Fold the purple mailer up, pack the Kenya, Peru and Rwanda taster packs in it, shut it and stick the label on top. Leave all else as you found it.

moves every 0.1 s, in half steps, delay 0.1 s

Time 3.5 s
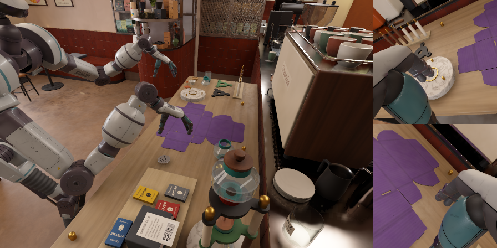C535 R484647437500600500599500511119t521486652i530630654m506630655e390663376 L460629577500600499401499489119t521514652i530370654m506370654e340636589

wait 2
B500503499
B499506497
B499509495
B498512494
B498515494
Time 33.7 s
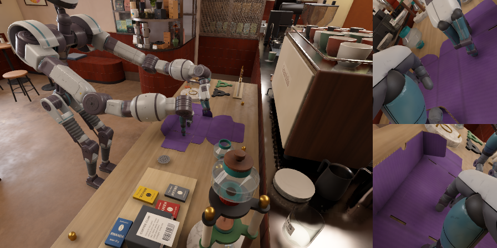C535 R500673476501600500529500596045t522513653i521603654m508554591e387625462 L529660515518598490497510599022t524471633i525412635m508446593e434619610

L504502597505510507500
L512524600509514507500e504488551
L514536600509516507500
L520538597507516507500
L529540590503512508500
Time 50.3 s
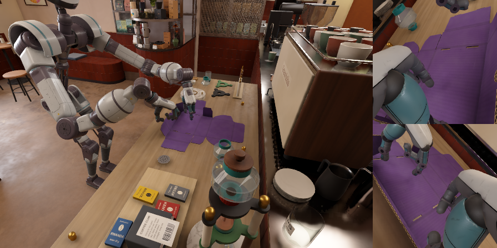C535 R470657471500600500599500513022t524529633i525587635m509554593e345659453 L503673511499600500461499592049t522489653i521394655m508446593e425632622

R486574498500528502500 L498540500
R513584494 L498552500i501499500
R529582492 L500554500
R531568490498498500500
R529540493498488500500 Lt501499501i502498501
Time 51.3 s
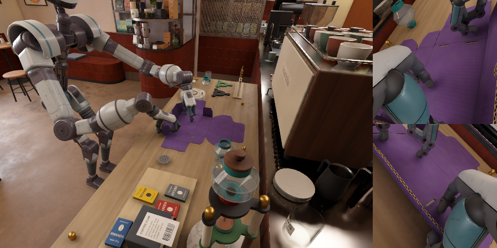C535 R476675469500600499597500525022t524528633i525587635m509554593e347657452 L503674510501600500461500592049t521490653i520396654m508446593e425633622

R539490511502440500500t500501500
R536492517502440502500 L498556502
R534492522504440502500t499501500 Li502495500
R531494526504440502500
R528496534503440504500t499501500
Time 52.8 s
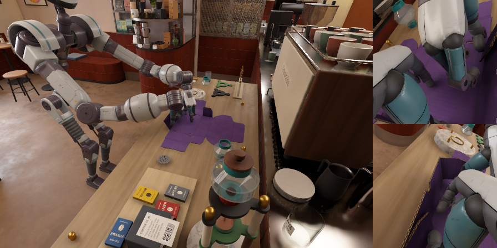C535 R482673496488599504533500594020t524531633i525587635m508554593e376639461 L503674511501600500461500592048t522489653i522395655m508446593e425633622

Rt501500500
Li501493500
Rt501499501
hold
R508510497t501498501
R513512496 Lt499499500
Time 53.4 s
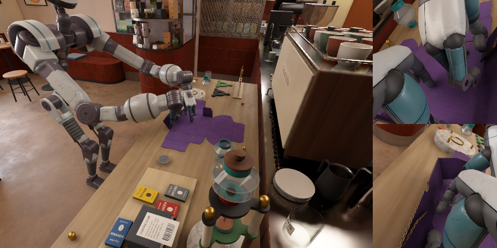C535 R482673496487599505533500594020t524531633i525587635m509554593e376639461 L503674510500600500461500592048t522489654i521395655m508446593e425633622

R513514496t501498501
hold
Rt500499500 Lt500499500
Li502492500
hold
R507504495 Lt500499500
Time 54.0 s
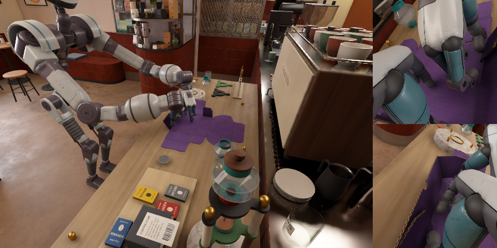C535 R483674495487599505533500594022t525529633i525587635m509554593e376638461 L503674510501600500461500592048t521489653i521395655m508446593e425633622

R507484489500500500500
R508462481
R504438470499500496500t499500500
R503428458497500492500 Li501492500
R516440439496506487500
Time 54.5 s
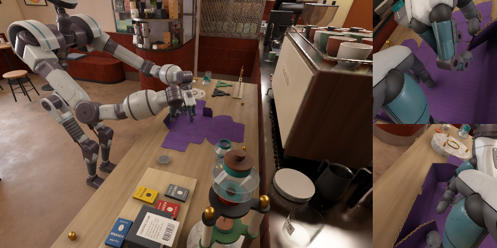C535 R483662490491600503533500594022t524529633i525587635m508554593e376635456 L503674510501600500461501592049t522489653i521395655m508446593e425633622

R534462424496512487500 Li501491500
R551490414494516485500
R566506409494518483500
R569524412496520481500
R569532416498520482500 Lt500500501
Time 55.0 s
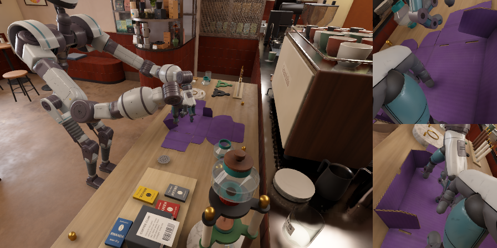C535 R494657470505600499546498589022t524529633i525587635m508554593e377630451 L503674511501600500461501592049t521489653i521395655m508446593e425633622

R564542423502518482500
R561550429504514484500
R559558433506514485500 Lt501500501
R558560437506512485500
R549564450505510489500
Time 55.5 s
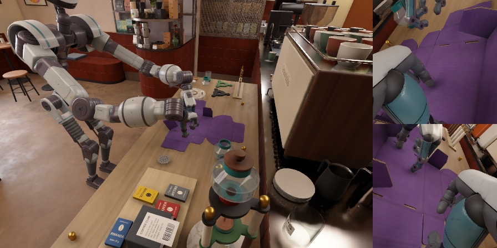C535 R509667453519598502556487582022t524529633i525587635m508554593e381626452 L503674510501600500461500592049t521489653i521395655m508446593e425633622

R536566466503508490500 Lt502500501
R524560485
R514548498 Li502491499
R511528509 Li501495500
R512520516 Lt501494500i501505500m500500498
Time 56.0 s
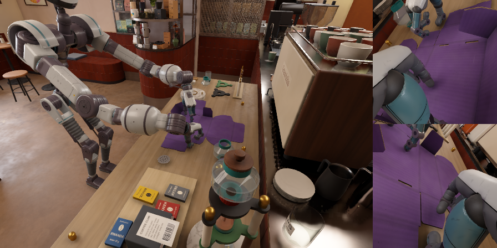C535 R513677449523597503558483580022t524529633i525587635m508554593e383625455 L503674510500600501461499592050t521489654i522392654m508446593e426632621

R514512520 Lt501488499i501514500m500501496
R514510520 Lt501480498i501521499
R510510513 Li502520499m500500496
Lt502483499i502515500m500500496
Rt501501500 Lt502489500i502509500m500500496
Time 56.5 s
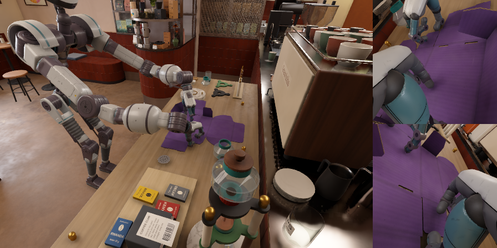C535 R514677453523597503558484580022t524529633i525587635m508554593e384625456 L503674510501600500461500592045t520487653i521398654m508446587e425633621

Lt501494500i501505500m500500496
Lt501497501i501502501m500500496
R505508493 Lt501500501i501500501
R500506480 Lm500499500
R499508474 Lt501501500i501499500m500499502
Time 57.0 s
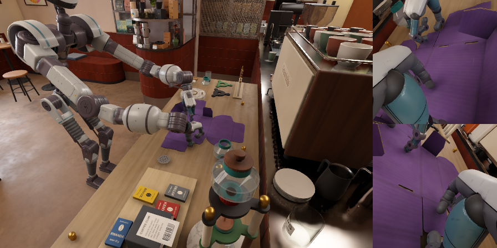C535 R514677452523597503558484580021t524529633i525587635m508554593e384625456 L503674510501600500461500592043t521485653i521398655m508446582e425633621

R501514478 Lt501502500i501499500m500500504
R505518493 Lm500500504
R509516507t500499500 Lt501502501i501498501m500500504
R512516516t499498501 Lm500500503
R513516522 Lt501503501m500500503
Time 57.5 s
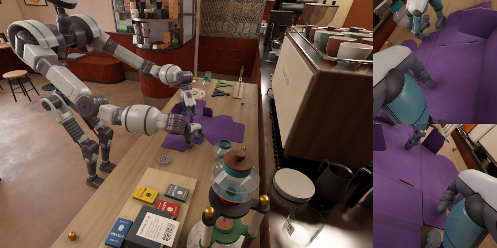C535 R514677451523597503558484580021t524529632i525587635m508554593e384625456 L503674510501600500461500592043t520485653i521398654m508446588e425633621

R514516518
hold
R508516503 Lm500500501
Rt501499501
hold
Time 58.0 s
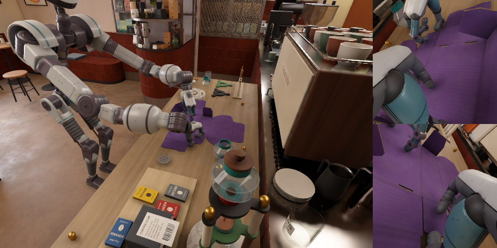C535 R514677453523597503558484580021t523529633i525587635m508554593e384625456 L503674510501600500461501592043t520485653i521398655m508446590e425633621

R508516501
R509514505t502499501
R511514509
R512514516t503500501
R512514518t503501501
R512514516 Lm500500501
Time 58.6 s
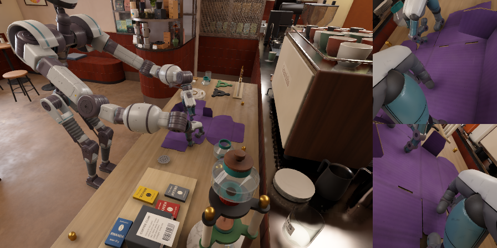C535 R515677454523597502558484580024t522526635i525587635m508554593e384625457 L503674510501600500461501592043t520486653i521399655m508446590e425633621

Rt504503499
Rt504505498
Rt505506498
Rt505507498
R509516507t505508498
R506514501t505508497
R506510499504500499500t506509497
R506502501506500497500t506509497
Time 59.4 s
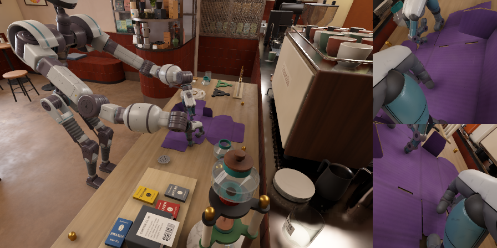C535 R515677454523597503558484580024t523526634i525587635m509554593e384625457 L503674510501600500461501592043t520486653i521398655m508446591e425633622

R506494503509500495500t505509497
R505488505511500491500
R507486507516498488500t503509497
R507484509520496486500
R508480513518498488500t503508498
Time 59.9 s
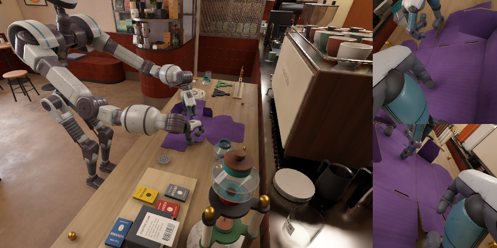C535 R515672453530595512555472579022t525529632i525587635m508554593e382627455 L503674510501600500461501592043t521486653i521399655m508446591e425633622

R512480518513498494500t503508499
R513482522506500497500
R515486526t503506500
R515492528t502504501
R517496528t501501502
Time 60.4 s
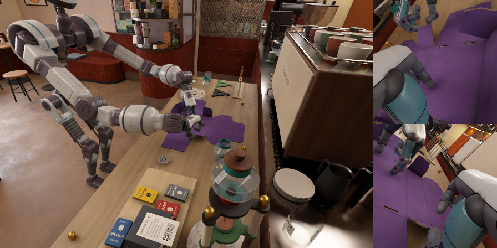C535 R516664457535592519552464578016t526535630i525587635m508554593e382628456 L503674510501600500461501592043t521486653i521398655m508446591e425633621

R515504522t501499503
Rt500497503
Rt500496504
Rt500495504
Rt500494504
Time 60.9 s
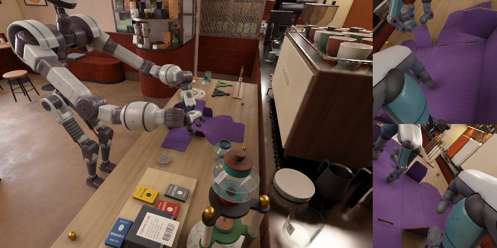C535 R516662460535592519552464577017t526534632i525587635m508554593e382628457 L503674510501600500461500592043t521485653i521398655m508446591e425633621

R510520503
Rt500495503
Rt499496502
hold
hold
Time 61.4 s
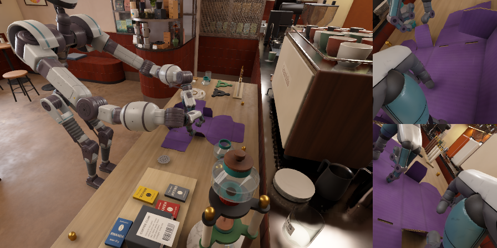C535 R516661460534592519552464577022t524528634i525587635m508554593e382628457 L503674510501600500461500592043t520485653i521398655m508446591e425633621

hold
hold
R504516484t500500501
R496516463
R490530446t500501500
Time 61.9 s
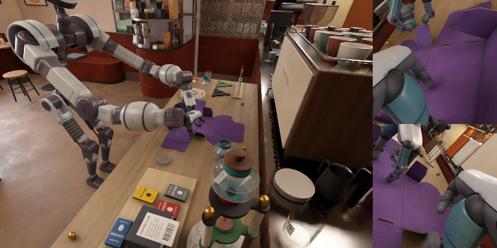C535 R516662459534592519552464578023t524527635i525587635m508554593e381628455 L503674510501600500461500592043t521485653i521398655m508446591e425633621

R490546446t500502499
R498564468
R507564495t500501499
R517538528498500504500
R524504549493500505500
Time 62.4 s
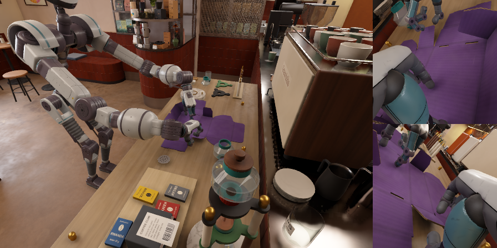C535 R514673451535592520552464577022t524529634i525587635m508554593e382628456 L503674510501600500461501592043t521486653i521398655m508446591e425633622

R530474566487502510500
R531468572482504516500
R536478581480506518500
R538502587482504516500
R535530579484504512500t500501499
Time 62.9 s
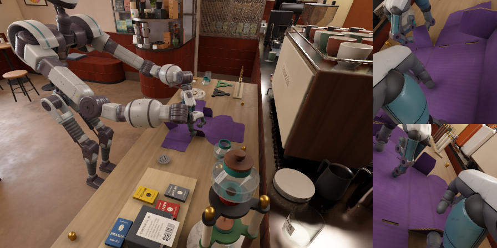C535 R519666469525597506557480579022t524528634i525587635m509554593e387626463 L503674510501600500461501592043t521486653i521398655m508446591e425633621

R529550562487502510500
R520554537491502507500t501502499
R514546520
R508534503
hold
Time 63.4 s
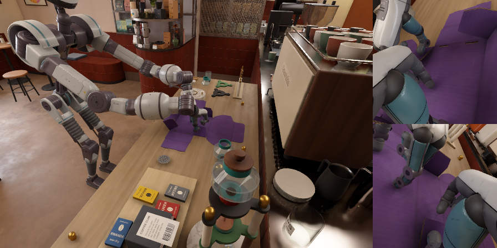C535 R523675480519598497560490580021t524530632i525587635m508554593e390626470 L503674510501600500461501592043t521486653i521398655m508446591e425633621

R506510497500500502500t500500501
hold
Rt500499501
R507498495502500500500
R505476489502500498500
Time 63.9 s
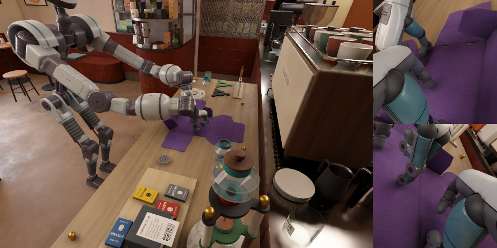C535 R523675480519598497560491580020t524530633i525587635m509554593e390626469 L503674510501600500461501592043t521486653i521398655m508446591e425633621

R497452477502500498500e488496468
R482438466
R461438455
R442452450
R430478443501496504500
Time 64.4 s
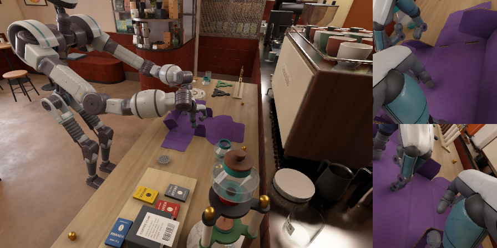C535 R517660473520598498559489580021t524529633i525588635m509554593e383628458 L503674510501600500461501592043t521486653i521398655m508446591e425633621

R428504431499490508500
R429524423497486510500
R431532421497486512500
R435538421499486512500
R441540420501486510500
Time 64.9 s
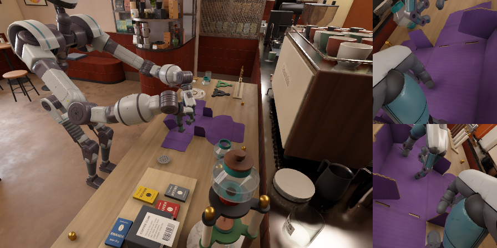C535 R497661456516599497553494585021t524529633i525587635m508554593e371632446 L503674510501600500461501592043t521486653i521398655m508446591e425633621

R450546419507488507500
R455550420512492503500
R466556433512494501500
R482560453510496499500
R495558477
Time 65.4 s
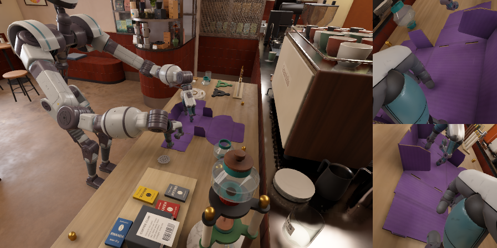C535 R485671438514599505546489588021t524529633i525587635m509554593e364633440 L503674510501600500461501592043t521486653i521398655m508446591e425633622

R503548494
R509532507
R512518514
R514510520
R513512522
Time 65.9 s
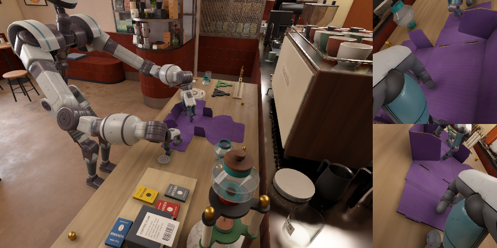C535 R484678438514599506545488588021t524529633i525587635m509554593e364635441 L503674510501600500461501592043t521486653i521398655m508446591e425633621

R512510518
hold
hold
R510512503
hold
hold
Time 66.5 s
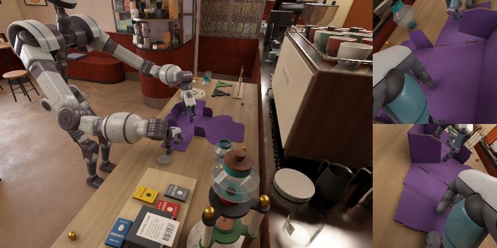C535 R485678441514599506545488588022t524529634i525587635m509554593e365635442 L503674510501600500461501592043t521486653i521398655m508446591e425633621

R511514509
R512516514
R512516514t500501499
hold
R511516511
Rt500503499
hold
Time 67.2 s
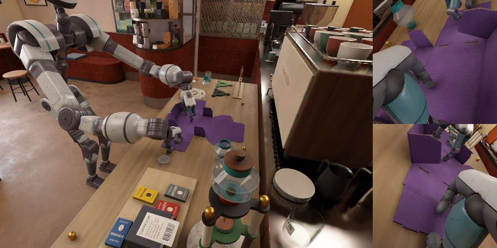C535 R485678441513599506545489589024t523527634i525588635m508554593e365635442 L503674510501600500461501592043t520486653i521398655m508446591e425633621

R511516509t501504498
R509514505
R510508503504500500500t501505498
R510500503508498499500t501505499
R509494505511498495500t501505499
R509488505513500492500
R509484505517500490500t501506498
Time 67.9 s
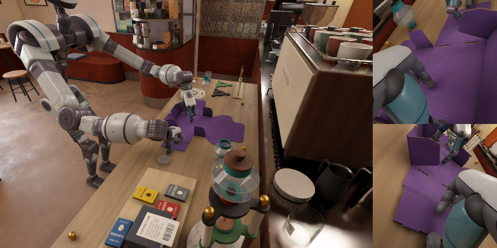C535 R485676441515598510544484588023t524527634i525588635m508554593e364636442 L503674510501600500461501592043t521486653i521398655m508446591e425633622

R509478507521498491500t501507498
R511476511521498493500
R512478518515498494500
R515480522t501506498
R515480526
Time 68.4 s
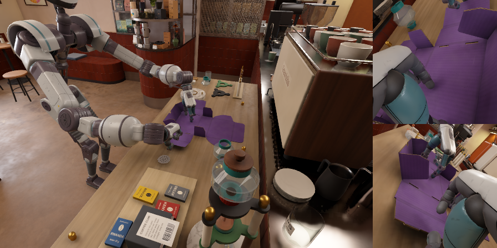C535 R486669443522594524541468586022t524529633i525588635m509554593e364636443 L503674510501600500461501592043t521486653i521399655m508446591e425633622

R518482530t501506499
R519486539
R520492535
Rt501503501
R511510507
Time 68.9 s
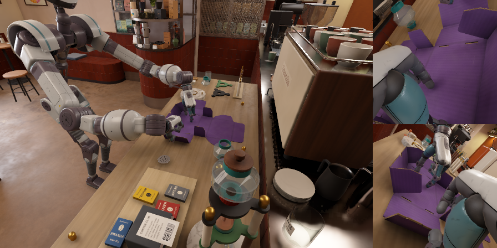C535 R488662450522594524541468586017t524533631i525588635m509554593e366636444 L503674510501600500461501592043t521485653i521398655m508446591e425633621

Rt501500502
Rt501499501
R506506497t501498501
R503498488497502506500
R499484478495504509500t500498500
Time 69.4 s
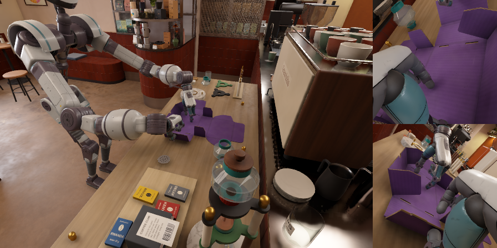C535 R488662450522594525541468585019t525531633i525588635m509554593e366636444 L503674510501600500461501592043t521486653i521398655m508446591e425633621

R499466472492504513500
R501454474488506517500t499498500
R507444489483506520500
R512440501481508520500
R515448506484506516500
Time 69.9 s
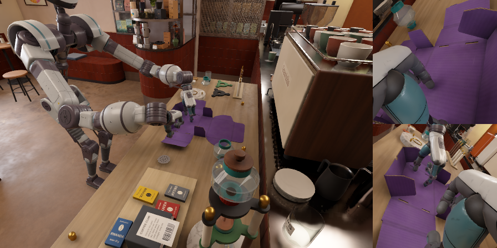C535 R486650446511598514548483586021t525529634i525587635m509554593e369628440 L503674510501600500461501592043t521486653i521398655m508446591e425633621

R514462504488506513500
R510482501
R508498499498502504500
hold
hold
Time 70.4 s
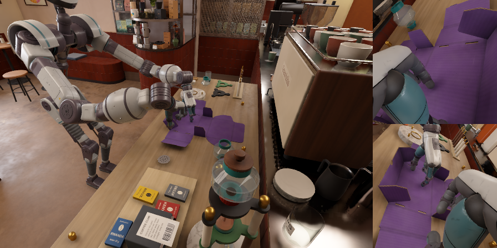C535 R487642446504600506552493585022t524529634i525587635m509554593e372623439 L503674510501600500461501592043t521486653i521398655m508446591e425633621

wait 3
R508510499
hold
hold
R508508497
hold
hold
Rt500500501i500501503m500500501
Rt500493509i500510512m499501513
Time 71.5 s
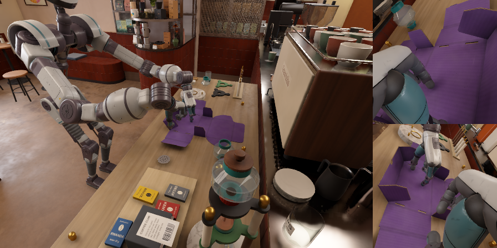C535 R487642446504600506552493585022t524529634i525588636m509554593e372623439 L503674510501600500461501592043t521486653i521398655m508446591e425633621

Rt500478518i503526519m498513538
Rt501466518i503536515m499548556
Rt499466510i506530506m501572547
Rt498479502i507516500m502554524
Rt497491499m502531503
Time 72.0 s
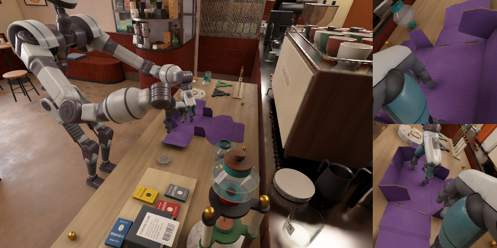C535 R487643446504600506552493585112t524490653i530628654m508617655e372623439 L503674510501600500461501592043t521486653i521398655m508446591e425633621

Rt498496499m501513500
Rm501509500
hold
R516510504500496502500 L500550504
R531514512496490500500 L498538504
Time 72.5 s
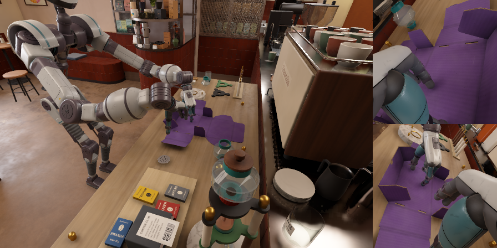C535 R487643446504600506552493585119t522486652i533629654m509630655e373623439 L503674510501600500461500592043t521486653i521398655m508446591e425633621

R546518522494484497500 L492530501
R551518528492482497500 L483528494
R549516528492482497500 L471526488
R545514528492482497500 L462526483
R543516525492484497500 L460526481e489514505
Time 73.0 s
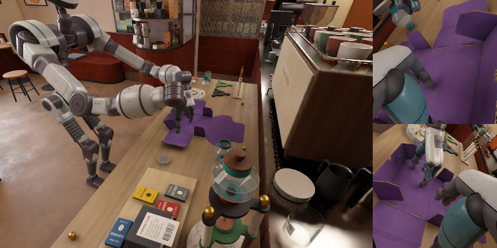C535 R499646453506600501538497592119t522486652i533629654m509630655e384615447 L499674508501600500461500592047t517488653i520395655m508446591e424634623

R543514525493484495500 L460526479i501500500
R534516520494488497500 L462526481
L462526481
R506506501 L466530482
L471534486
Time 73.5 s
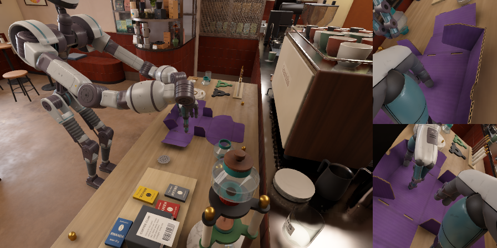C535 R505647457508600497530500595119t522486652i533629654m509630655e390610452 L492674504501600500461500592050t515490653i520395654m508446591e423636623

L483542492
R502508498500500500500 L494550499
R504508499 L496554501
L496556501
hold
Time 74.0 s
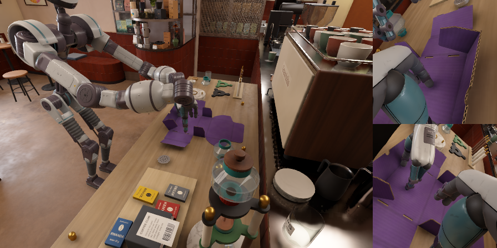C535 R504647457509600497530500595119t522486652i533629654m509630655e390610452 L490674503502600500461501592051t515491652i520395654m508446591e423636622

hold
hold
hold
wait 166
R521514507499500496500 L498542502
R538518515497500492500 L500530504
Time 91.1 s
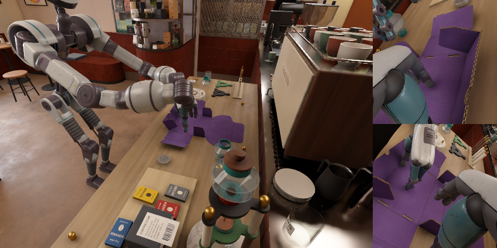C535 R505647457510599497530500595119t522486652i534629654m509630655e390610452 L490674503501600500461501592050t515491652i520395654m508446591e423636622

R551524524495498489500 L501518504
R551524524496500487500 L503506504
R543534523497500488500 L504494502
R528542516497500490500 L504482502
R515548510 L502482500
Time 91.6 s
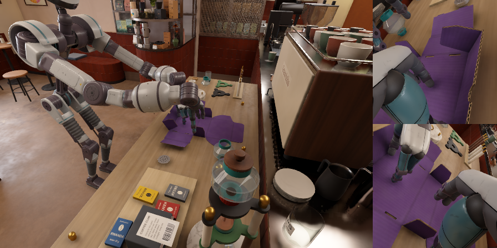C535 R517654463519598494530500595119t522486652i534629654m509630655e394609459 L491672504500600500462500592048t521489653i521395655m508446591e424635622

R503552504 L500494502500500500500t500501500i500499500m500500502
R500552500
R500536500
hold
hold
